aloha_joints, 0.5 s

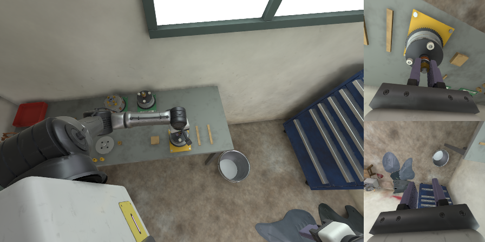R joints 98 56 -105 129 -92 80 -98, 399 -230 428, 0 0 -100, 16 99 1, 35. L joints 1 38 -27 107 34 -88 103, 357 303 117, 0 0 -100, -95 31 0, 18. Torso joints 572. Base. Head 54 65. Camera 195 49 899, 24 34 -91, 81 -58 0
[0.010, 0.670, -0.471, 1.861, 0.589, -1.533, 1.798, 0.20, 1.713, 0.978, -1.834, 2.253, -1.604, 1.403, -1.708, 0.37, 0.572, 0.000, 0.000, 0.000, 0.950, 1.136]

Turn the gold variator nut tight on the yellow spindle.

[0.172, 0.832, -0.756, 1.856, 0.716, -1.394, 0.908, 0.13, 1.715, 0.978, -1.833, 2.251, -1.602, 1.404, -1.710, 0.37, 0.572, 0.000, 0.000, 0.000, 0.949, 1.136]
